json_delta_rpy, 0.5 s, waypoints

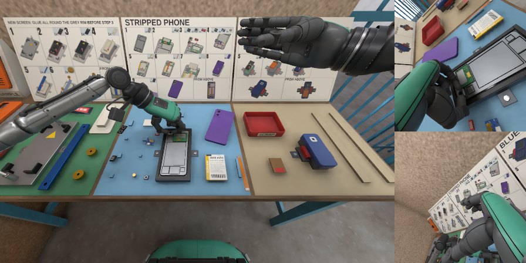R 473 -98 1137, 0 100 -1, 100 0 -10, 96, tips 15 -12 123, 21 106 124, 4 106 125, -13 107 122, -28 104 102. L 486 89 841, 0 1 -100, -3 100 1, 4, tips 18 -33 106, 18 -59 108, 6 -45 63, -10 -43 56, -22 -42 51. Base. Head 0 38. Camera 173 0 1220, 64 0 -76, 0 -100 0

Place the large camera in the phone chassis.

{"right": {"position": {"x": 0.3, "y": 0.1, "z": -0.2}}, "left": {"position": {"x": 0.2, "y": 0.0, "z": -0.4}, "grip": 0.07, "thumb": {"thumb_x": 0.0, "thumb_y": 2.1, "thumb_z": 0.1}, "index": {"index_x": -0.3, "index_y": -2.0, "index_z": 0.0}, "middle": {"middle_x": 0.0, "middle_y": -0.1, "middle_z": 0.0}, "ring": {"ring_x": -0.1, "ring_y": -0.2, "ring_z": -0.1}, "little": {"little_x": 0.3, "little_y": 0.0, "little_z": -0.1}}, "base": {"forward": 0.1, "left": 0.0, "turn_left": 0.0}}
